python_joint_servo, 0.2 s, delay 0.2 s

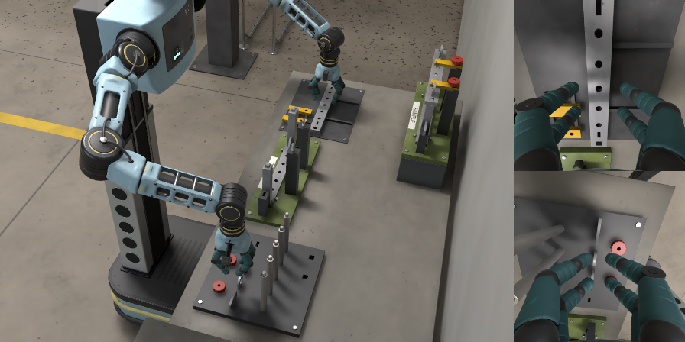R joints 45 77 -63 91 -100 72 4, 429 -460 110, 0 0 -100, -99 -15 0, 15, tips 19 -16 131, 19 15 131, -19 15 131, -19 -15 131. L joints 55 62 -80 83 -104 67 22, 467 385 51, 0 0 -100, 100 -1 0, 50, tips 18 33 131, 19 -33 131, -19 -33 131, -19 33 131. Torso joints 808. Base. Camera 779 -1359 1319, -23 70 -68, 95 31 0
right.servo_j([0.777, 1.342, -1.104, 1.581, -1.745, 1.262, 0.072])
right.gripper.move(0.015)
right.move_thumb(0.019, -0.016, 0.131)
right.move_index(0.019, 0.015, 0.131)
right.move_middle(-0.019, 0.015, 0.131)
right.move_ring(-0.019, -0.015, 0.131)
left.servo_j([0.962, 1.086, -1.404, 1.449, -1.812, 1.165, 0.380])
left.gripper.move(0.050)
left.move_thumb(0.018, 0.033, 0.131)
left.move_index(0.019, -0.033, 0.131)
left.move_middle(-0.019, -0.033, 0.131)
left.move_ring(-0.019, 0.033, 0.131)
torso.move(0.808)
base.move(0.000, 0.000, 0.000)

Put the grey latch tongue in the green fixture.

right.servo_j([0.731, 1.243, -1.115, 1.284, -1.727, 1.165, 0.016])
right.gripper.move(0.016)
right.move_index(0.019, 0.016, 0.131)
right.move_middle(-0.019, 0.016, 0.132)
right.move_ring(-0.019, -0.016, 0.131)
left.move_ring(-0.019, 0.034, 0.131)
